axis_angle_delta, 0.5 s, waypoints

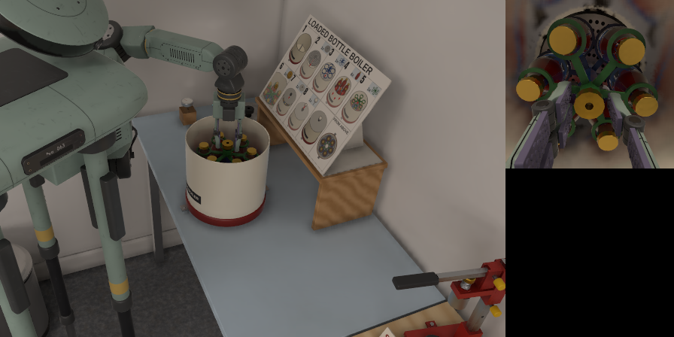R 548 -120 954, 0 0 -100, -62 79 0, 39. Base. Camera -390 -830 1810, 65 43 -63, 59 -81 6

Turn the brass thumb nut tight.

position: 0.0 0.0 0.0; rotation: 0.00 0.00 1.00 17.8; gripper: 2.1
base: 0.0 0.0 0.0
